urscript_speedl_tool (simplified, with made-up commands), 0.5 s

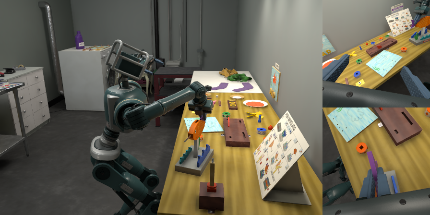R 196 505 1329, 21 83 52, 91 3 -42, 7. L -42 368 1954, 77 27 -57, -63 44 -64, 110. Base. Camera 709, -1 32 95, 100 3 0

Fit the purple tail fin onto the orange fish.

right: speedl(in_tool([0.000, 0.000, 0.001, 0.00, 0.00, 0.00]), a=5)
right: rq_move(180)
left: speedl(in_tool([0.000, 0.000, 0.000, 0.00, 0.00, 0.00]), a=5)
left: rq_move(0)
set_base([0.000, 0.000, 0.000])
